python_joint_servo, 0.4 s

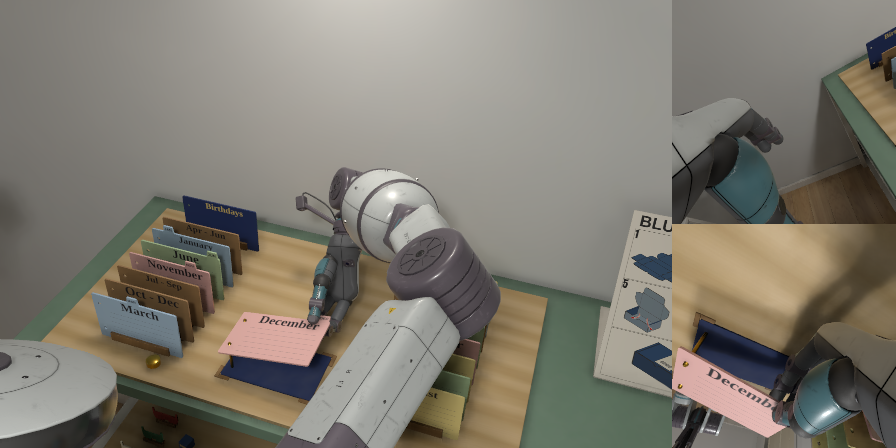R joints 147 27 -131 69 145 -115 45, 683 -192 93, -99 14 -4, 1 -21 -98, 0, tips 21 49 153, 34 67 155, 9 68 154. L joints 87 73 -9 113 76 -101 25, 632 493 243, 0 0 -100, -100 0 0, 119, tips 21 13 152, 30 -130 154, 6 -130 154. Torso joints 277. Base. Camera -190 -407 985, 78 16 -61, 21 -98 1
right.servo_j([2.569, 0.464, -2.293, 1.208, 2.534, -2.008, 0.793])
right.gripper.move(0.000)
right.move_thumb(0.021, 0.049, 0.153)
right.move_index(0.034, 0.067, 0.155)
right.move_middle(0.009, 0.068, 0.154)
left.servo_j([1.512, 1.270, -0.154, 1.973, 1.333, -1.764, 0.437])
left.gripper.move(0.119)
left.move_thumb(0.021, 0.013, 0.152)
left.move_index(0.030, -0.130, 0.154)
left.move_middle(0.006, -0.130, 0.154)
torso.move(0.277)
base.move(0.000, 0.000, 0.000)

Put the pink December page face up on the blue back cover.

right.servo_j([2.520, 0.484, -2.236, 1.208, 2.488, -2.007, 0.816])
right.move_thumb(0.023, 0.063, 0.148)
right.move_index(0.032, 0.060, 0.152)
right.move_middle(0.008, 0.062, 0.152)
left.servo_j([1.516, 1.269, -0.155, 1.972, 1.333, -1.766, 0.437])
